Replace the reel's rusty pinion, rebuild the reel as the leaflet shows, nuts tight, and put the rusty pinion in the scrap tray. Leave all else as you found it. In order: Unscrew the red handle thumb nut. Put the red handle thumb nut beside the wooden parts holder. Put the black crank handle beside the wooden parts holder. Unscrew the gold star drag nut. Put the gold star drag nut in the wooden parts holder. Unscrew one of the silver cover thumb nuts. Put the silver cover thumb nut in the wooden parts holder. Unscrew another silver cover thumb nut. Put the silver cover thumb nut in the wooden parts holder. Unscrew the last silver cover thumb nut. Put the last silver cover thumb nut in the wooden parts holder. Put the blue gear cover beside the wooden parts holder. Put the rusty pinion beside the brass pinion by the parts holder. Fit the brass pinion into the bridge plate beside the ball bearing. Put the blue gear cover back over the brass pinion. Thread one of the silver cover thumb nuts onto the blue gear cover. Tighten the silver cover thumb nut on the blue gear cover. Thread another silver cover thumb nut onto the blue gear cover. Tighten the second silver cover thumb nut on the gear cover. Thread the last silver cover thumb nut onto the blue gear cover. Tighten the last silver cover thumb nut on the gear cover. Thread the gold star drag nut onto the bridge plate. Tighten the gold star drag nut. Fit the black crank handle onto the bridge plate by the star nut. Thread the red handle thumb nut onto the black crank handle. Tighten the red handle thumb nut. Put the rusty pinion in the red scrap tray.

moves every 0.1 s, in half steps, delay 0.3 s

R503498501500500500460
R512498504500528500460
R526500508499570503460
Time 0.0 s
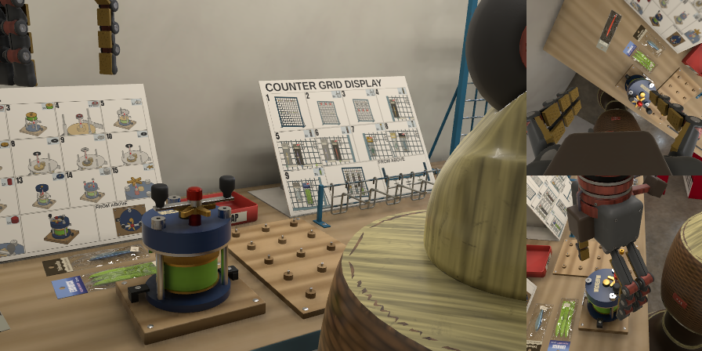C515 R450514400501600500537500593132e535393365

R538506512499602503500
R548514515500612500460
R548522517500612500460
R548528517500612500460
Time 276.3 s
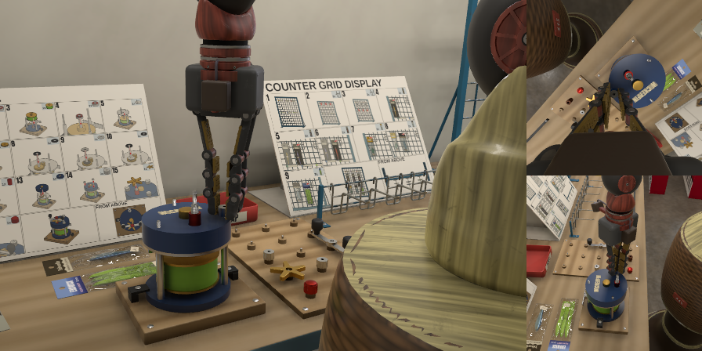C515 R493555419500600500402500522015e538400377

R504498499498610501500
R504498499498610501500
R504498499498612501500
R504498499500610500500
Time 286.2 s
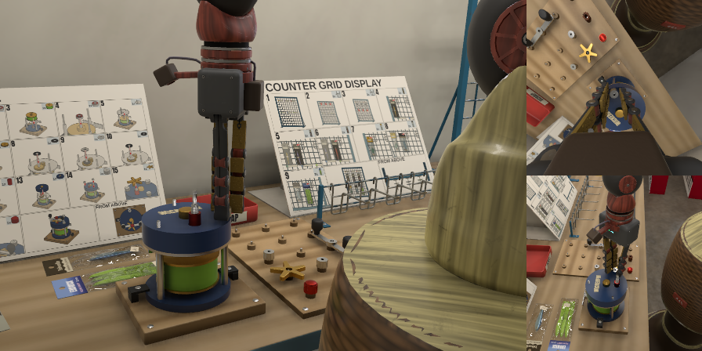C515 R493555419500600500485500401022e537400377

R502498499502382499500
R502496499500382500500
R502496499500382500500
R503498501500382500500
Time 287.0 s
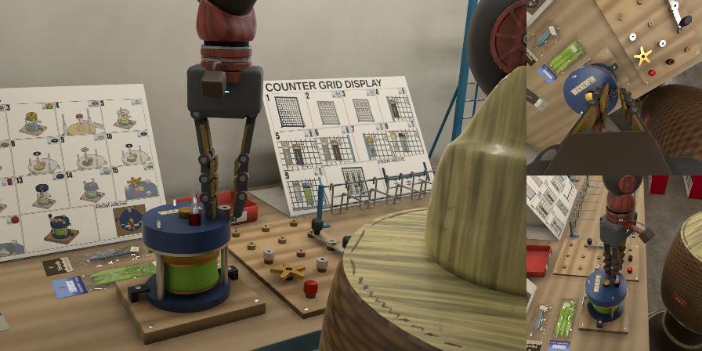C515 R493555419500600500600500505022e538400377

R502496499502382499500
R502496499500382500500
R502498499500382500500
R500498500500382500500
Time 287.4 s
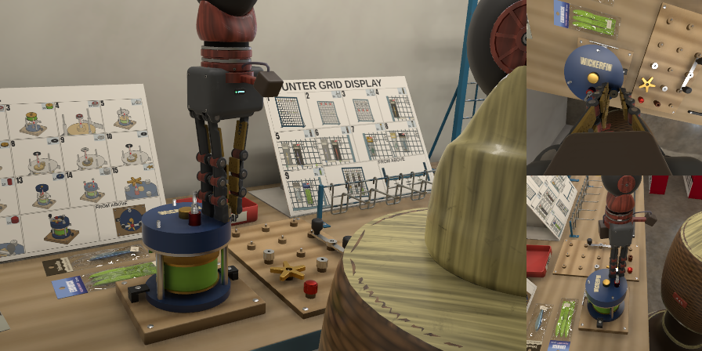C515 R493555419500600500571500570022e537401377

R502498499500382500500
R502496499500382500500
R501498497503382501500
R501496497503382501500
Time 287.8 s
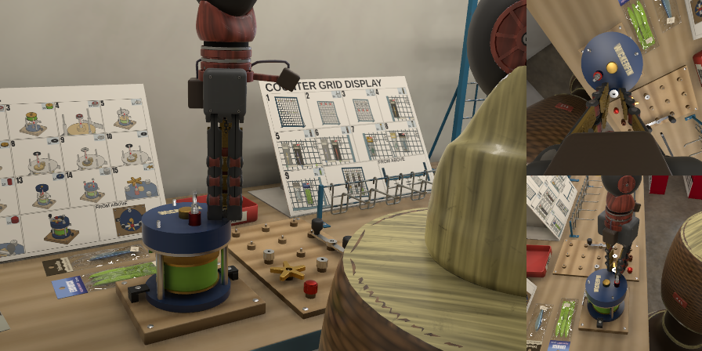C515 R493555419500600500485500599022e537401377

R501498497500382500487
R502496499500382500500
R502498499500390500500
R502498499500428500500
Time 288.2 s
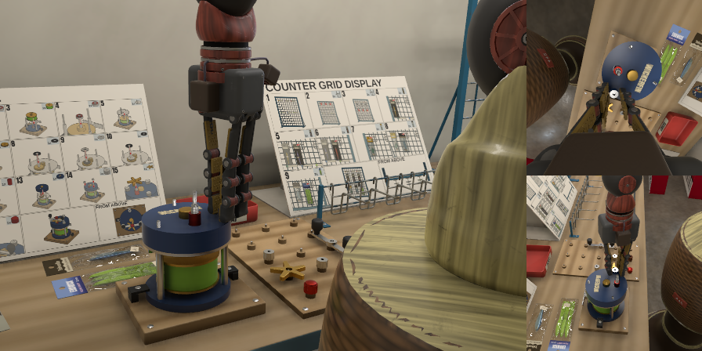C515 R493555419500600500417500556022e538401377

R502498499500470500500
hold
hold
hold
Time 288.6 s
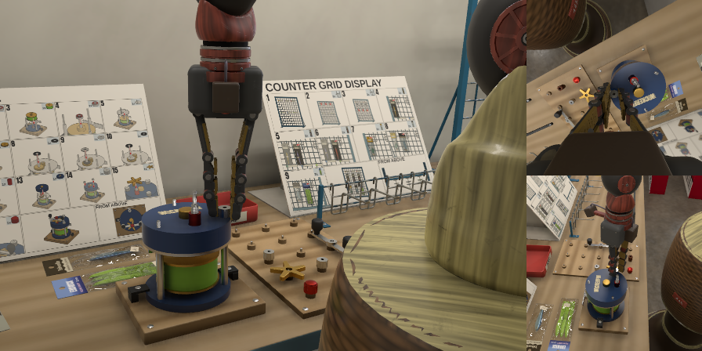C515 R493555419500600500401500488016e537401377

hold
R502498499500546500500
R502498499500592500500
R504498499500616500500
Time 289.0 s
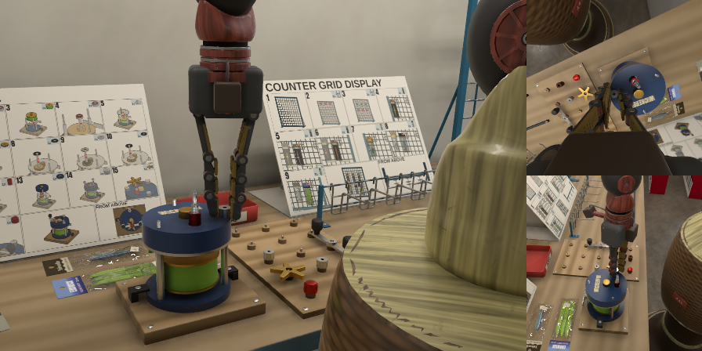C515 R493555419500600500401500485015e537401377

R504498499500618500500
R504498499500620500500
R502498499500620500500
R502498499500618500500
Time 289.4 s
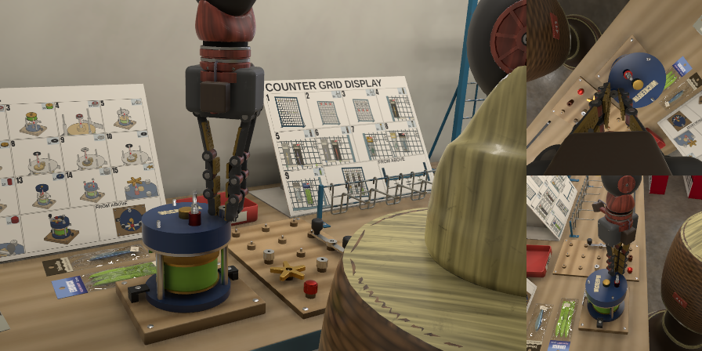C515 R493555419500600500406500535015e537401377

R502498499498618501500
R502498499498618501500
R502498499500618500500
R502498499500618500500
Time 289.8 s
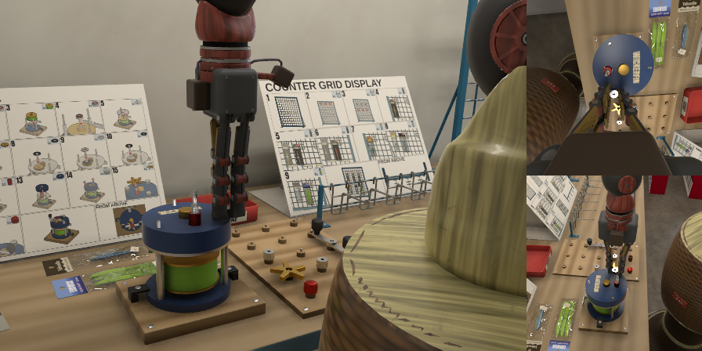C515 R493555419500600500464500593015e537401377

R502498499500620500500
R502498499501620502500
R502498499501618502500
R502498499499618503500
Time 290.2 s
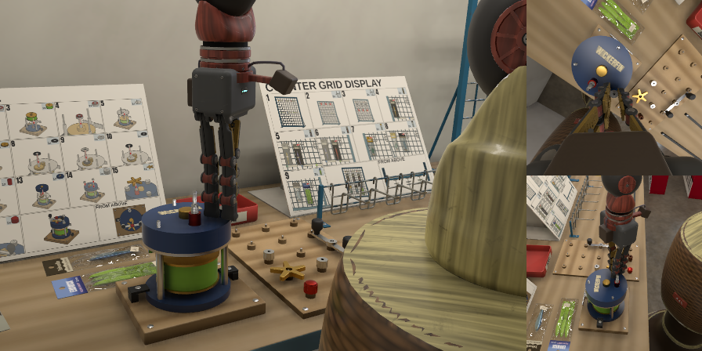C515 R493555419500600500544500590015e537401377

R502498499498618501500
R502498499498620501500
R502498499500620500500
R502498499500618500500
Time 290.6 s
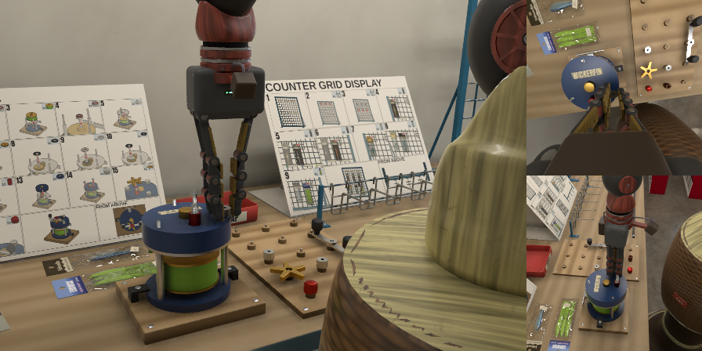C515 R493555419500600500596500527015e537401377

R502498499500618500500
R502498499500618500500
R502498499500618500500
R502498499500618500500
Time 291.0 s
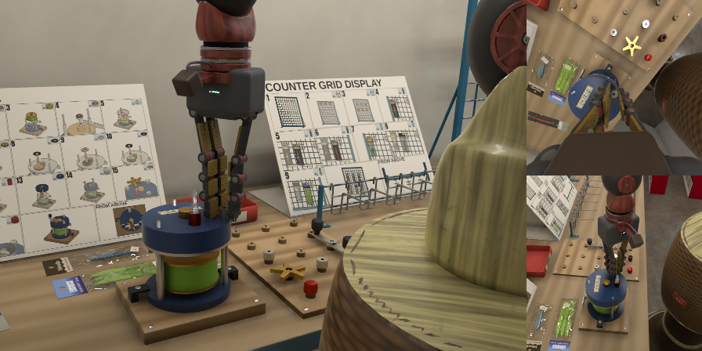C515 R493555419500600500584500446015e537401377

R502498499500620500510
R502498499500620500507
R502498499500610500500
R502498499500572500500
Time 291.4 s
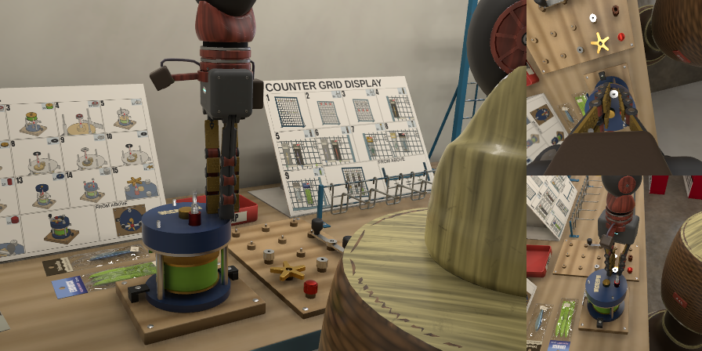C515 R493555419500600500517500401015e537401377

hold
hold
R504498499500500500500
R502496499
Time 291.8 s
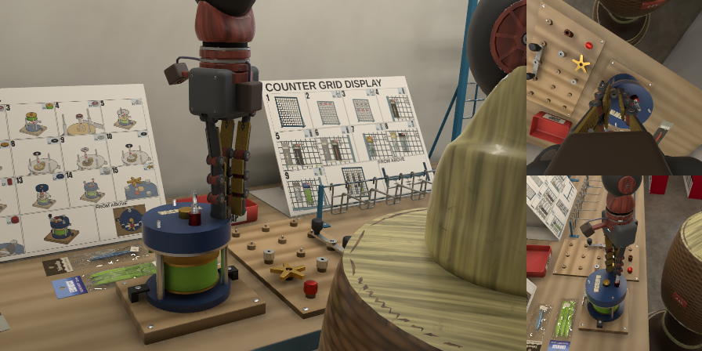C515 R493555419500600500448500415015e537401377

hold
hold
R502498499
hold
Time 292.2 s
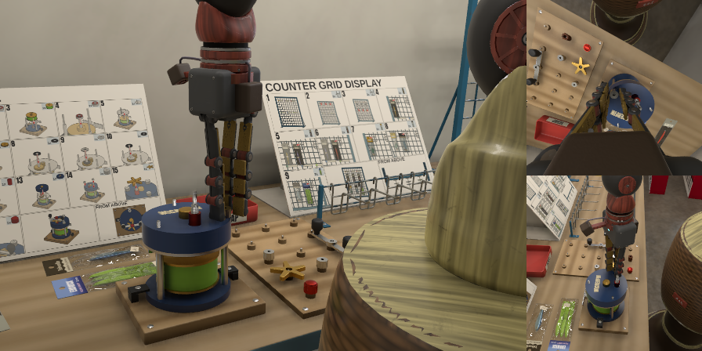C515 R493555419500600500446500416022e537401377

R502498499500492500500
R502496499500454500500
R502496499501414502500
R502498499501390502500
R504498499500384500500
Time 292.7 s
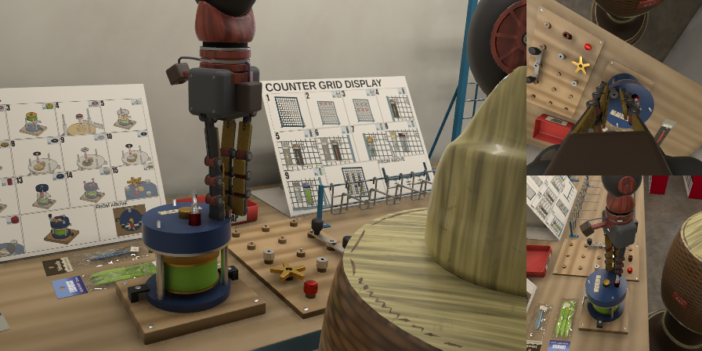C515 R493555419500600500450500413022e537401377

R504498499502384499500
R502496499502384499500
R502498499500384500500
R502496499500384500500
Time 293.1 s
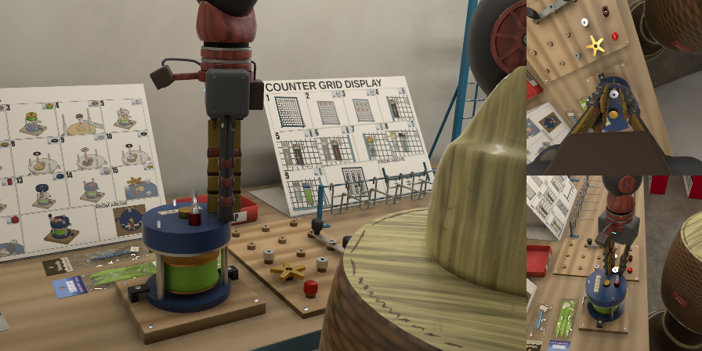C515 R493555419500600500524500403022e537401377

R503498501500384500500
R503498501500384500500
R502498499500384500500
R502496499500384500500
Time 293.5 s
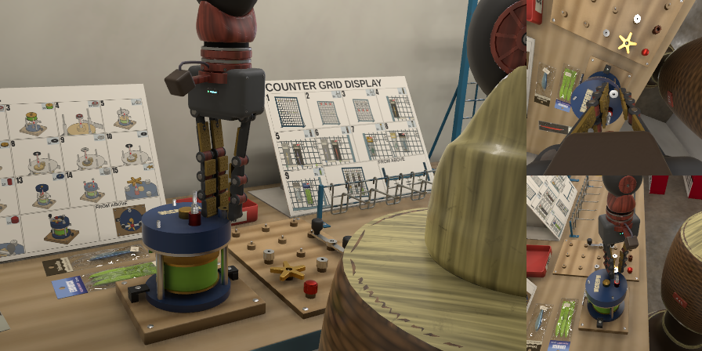C515 R493555419500600500587500451022e537401377

R502496499502384499500
R502498499502386499500
R502498499500384500500
R502498499500384500500
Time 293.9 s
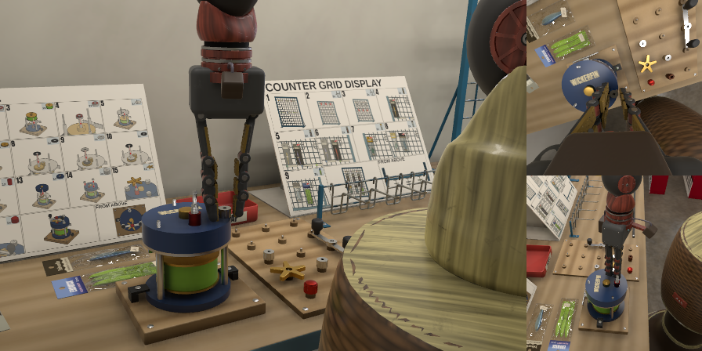C515 R493555419500600500595500530022e537401377

R502496499500384500500
R502498499502384499500
R500498500502384499500
R502498499500384500500
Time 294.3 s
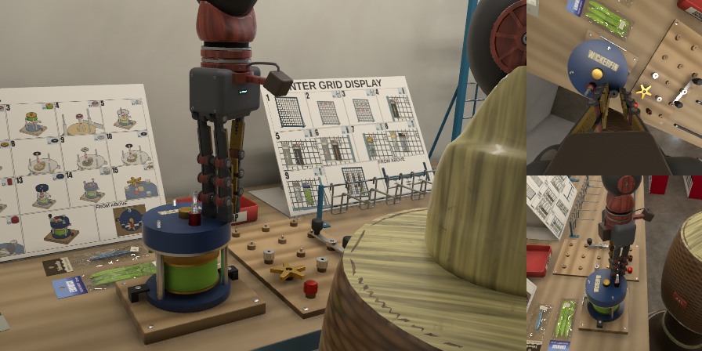C515 R493555419500600500544500590022e537401377

R502496499500384500500
R502496499500386500500
R501498497500386500500
R501498497500384500487
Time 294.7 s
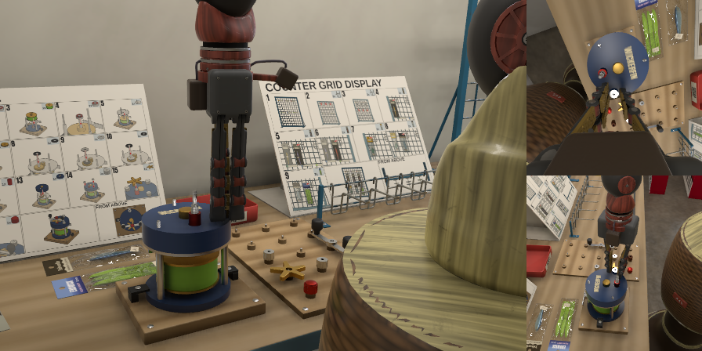C515 R493555419500600500464500593022e537401377

R502498499500384500500
R502496499501392502500e495498504
R502496499501430502500
R502496499500470500500
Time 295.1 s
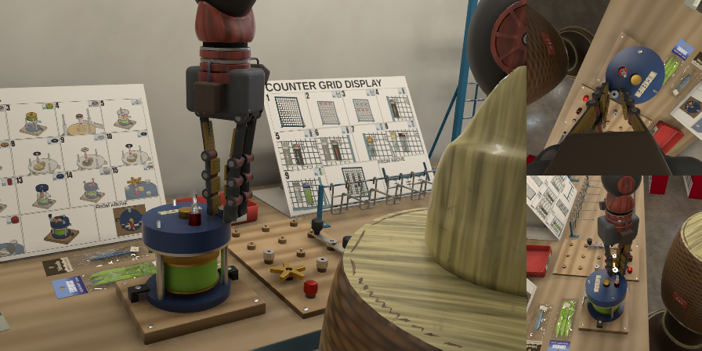C515 R493555419500600500408501538022e537401377

hold
hold
hold
hold
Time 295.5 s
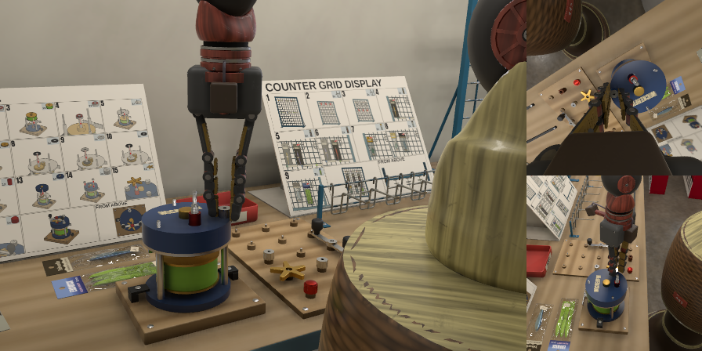C515 R493555419500600499400500497016e537400378

R502498499500544500500
R502498499500586500500
R502498499500608500500
R502498499500608500500
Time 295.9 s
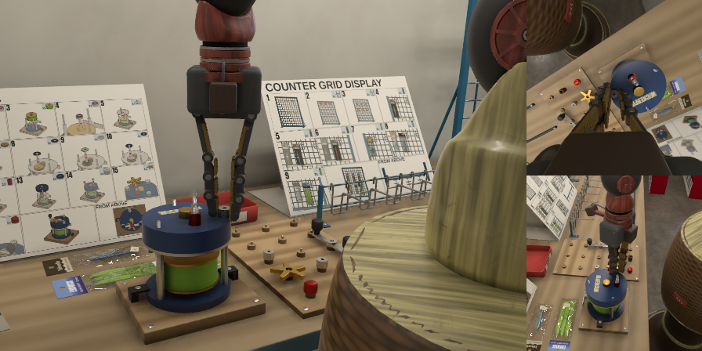C515 R493555419500600499400500499015e537400378

R504498499500608500500
R504498499500608500500
R504498499500608500500
R504498499500610500500
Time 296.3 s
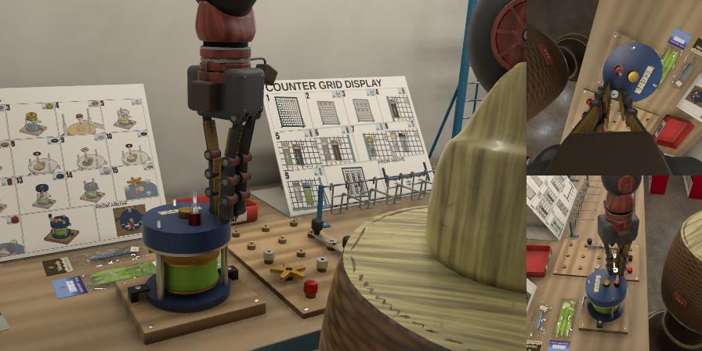C515 R493555419500600500426500567015e537400378

R504498499500610500500
R504498499498610501500
R502498499498608501500
R502498499500608500500
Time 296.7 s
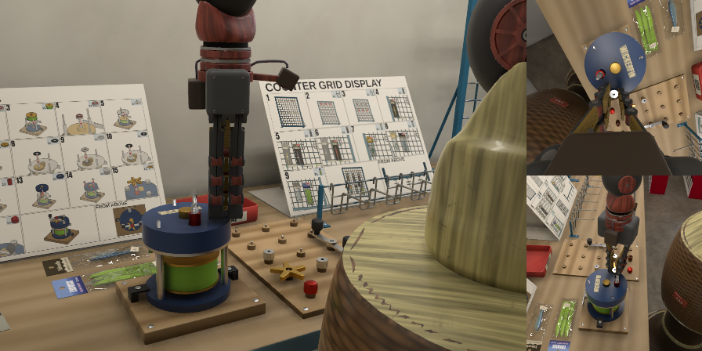C515 R493555419500600500493500600015e537400378

R502498499500608500500
R502498499500610500500
R502498499500610500500
R502498499499610503500
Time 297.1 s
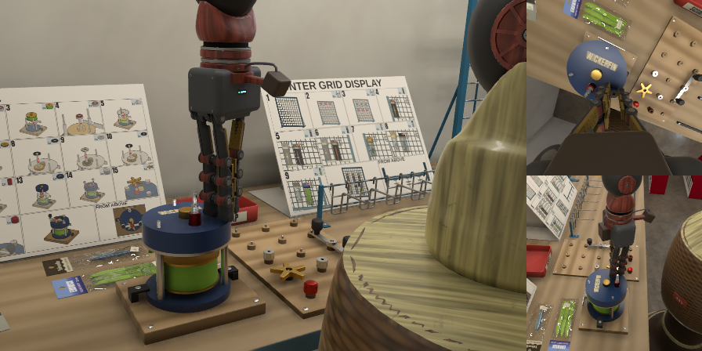C515 R493555419500600500564500577015e537400378

R502498499499608503500
R502498499500608500500
R502498499500608500500
R502498499500610500500
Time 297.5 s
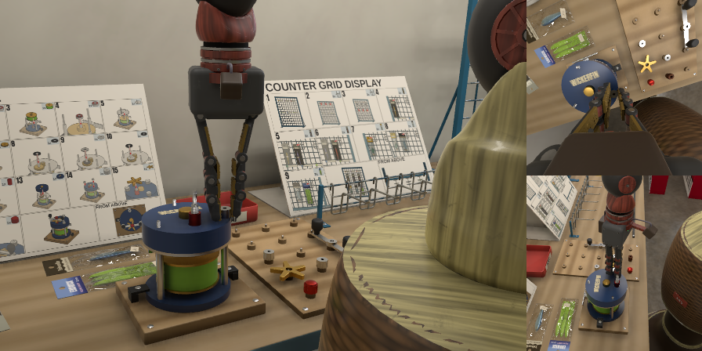C515 R493555419500600500600500510015e537400378

R502498499500610500500
R502498499501608502500
R502498499501608502500
R502498499500602500500
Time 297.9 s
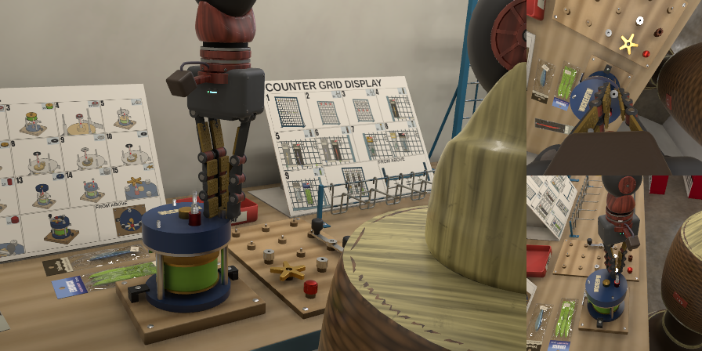C515 R493555419500600500578500438015e537400378

R502498499500568500500
hold
R502498499501506502500
hold
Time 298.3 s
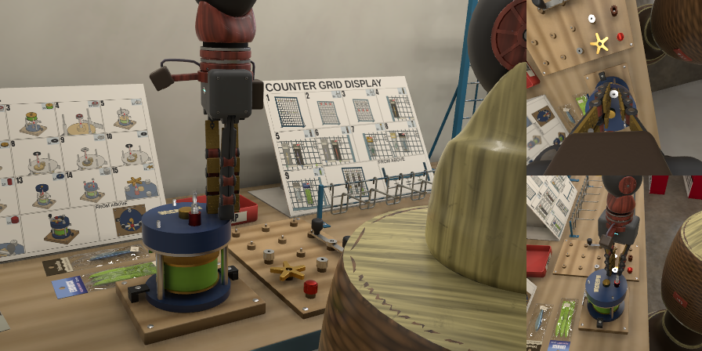C515 R493555419501600500518500402015e537400378

hold
R502498499500538500500
R502498499500570500500
R502498499500558500500
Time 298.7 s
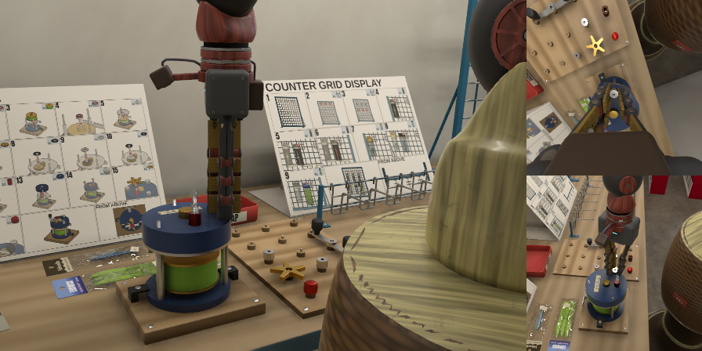C515 R493555419500600500513500401015e537400378

hold
R504498499500506500500
hold
hold
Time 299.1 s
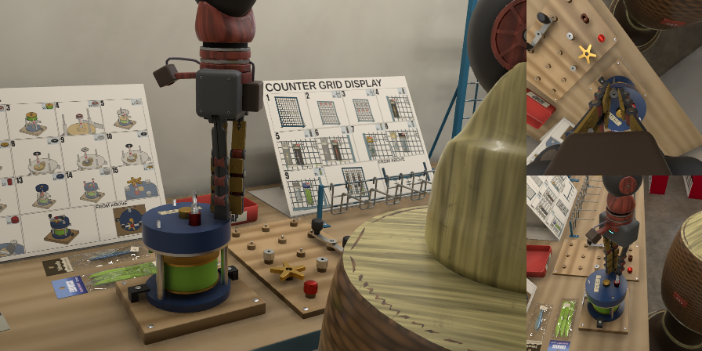C515 R493555419500600500480500402015e537400378

R502498499498538501500
R502498499498570501500
R504498499500558500500
hold
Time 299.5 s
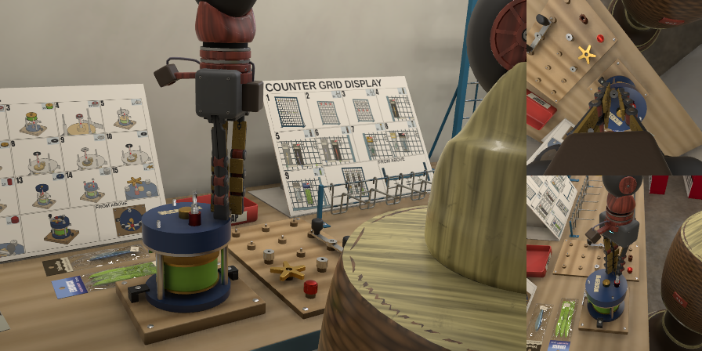C515 R493555419500600500478500402015e537400377

R506498498500506500500
hold
hold
R505496496499500498510
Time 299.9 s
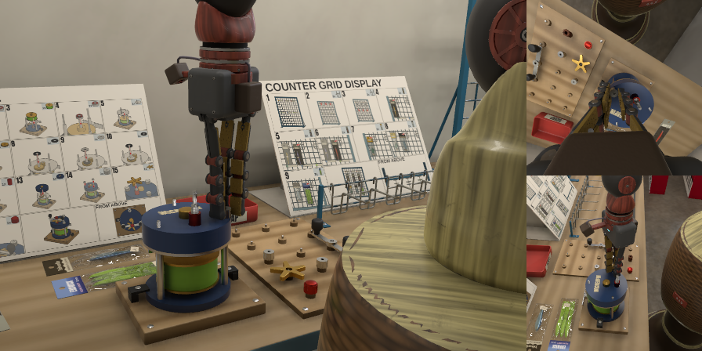C515 R493555419500600500449500414015e537400377

R505496496499500498507
hold
hold
hold
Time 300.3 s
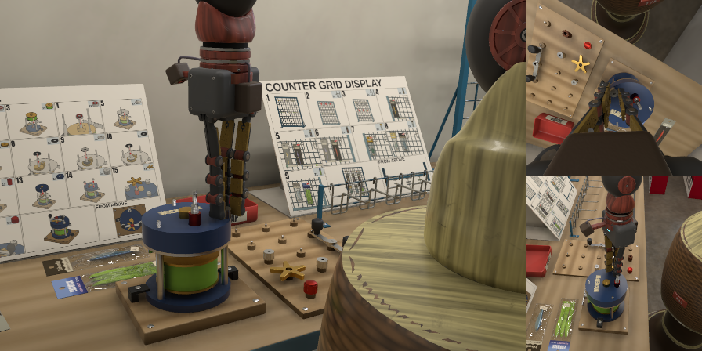C515 R493555419500600500448500415015e537400378

hold
hold
hold
hold
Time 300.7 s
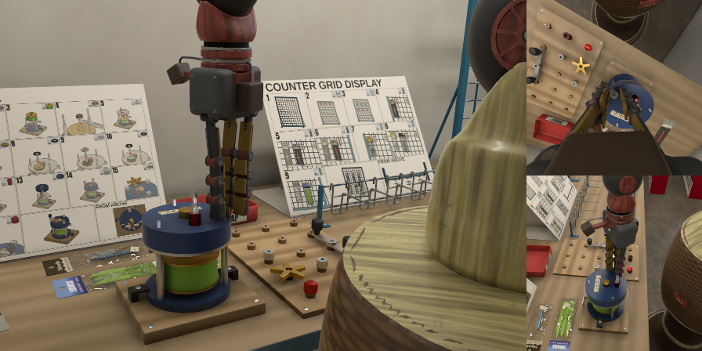C515 R493555419500600500448500415023e537400377

R502478499
R504462501501492502500
R519456510501454502500
R536470519500414500500
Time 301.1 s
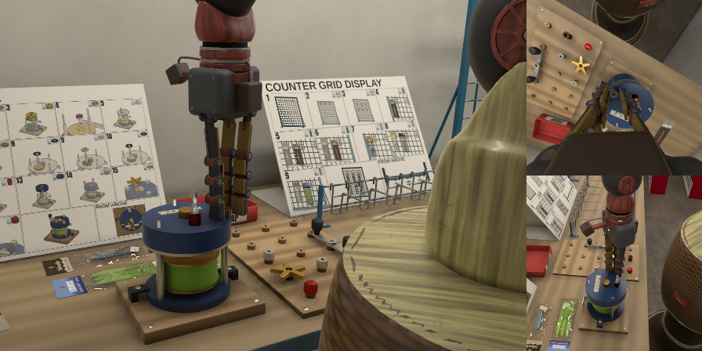C515 R493555419501600500448500415023e537400378

R551490531499394498500
R561510536501394497500
R565526539502392499500
R564536537502390499500
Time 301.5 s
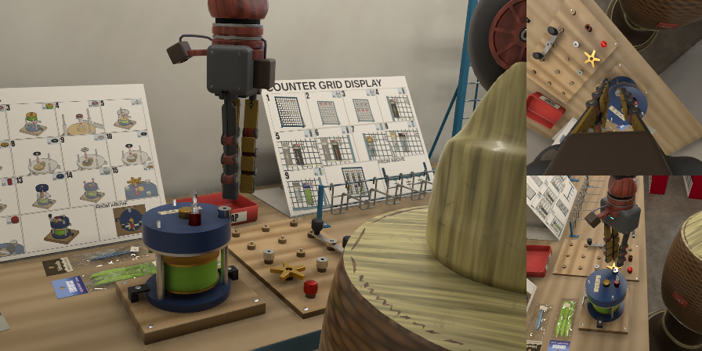C515 R497548422499600500485500401023e542397374

R563542535501390497500
R561546536501390497500
R559548534502390499500
R559548534502390499500
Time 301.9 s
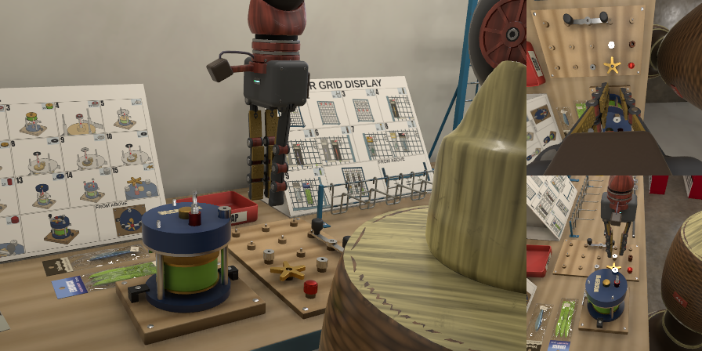C515 R510554429499600499557500418023e544399379

R558548533504390499500
R556552531504390499500
R547554526504400499500
R531552517502422499500
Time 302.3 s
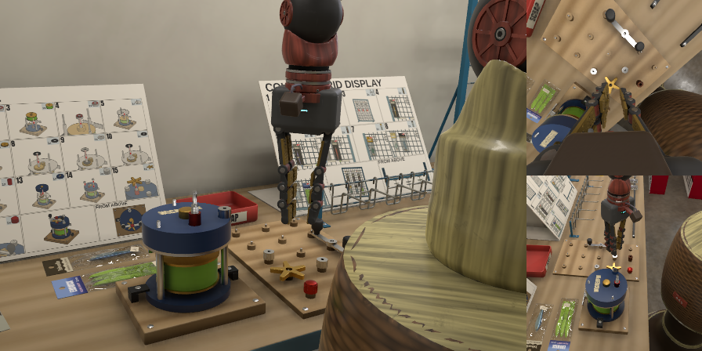C515 R522564437499600499598500481023e544403389

R515544507502450499500
R506530500501476497500
R502514499
R501504496
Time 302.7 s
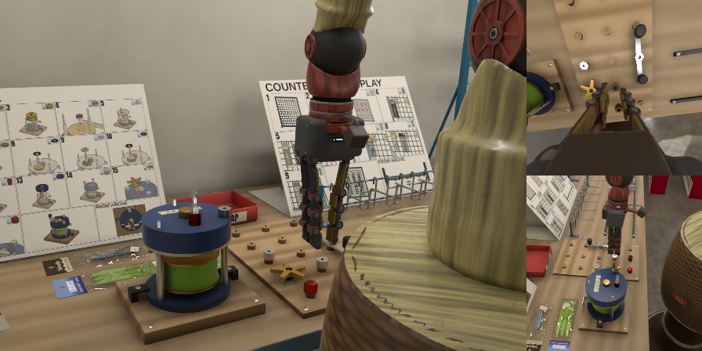C515 R530575442499600499591501542023e545410400

hold
hold
hold
hold
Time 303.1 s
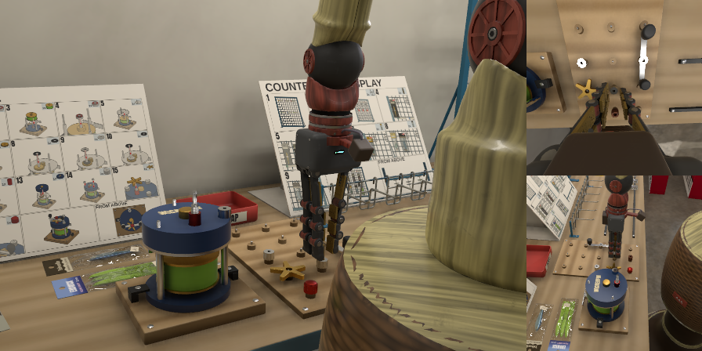C515 R530579442500600499588500548023e544413404

hold
hold
hold
R501496496
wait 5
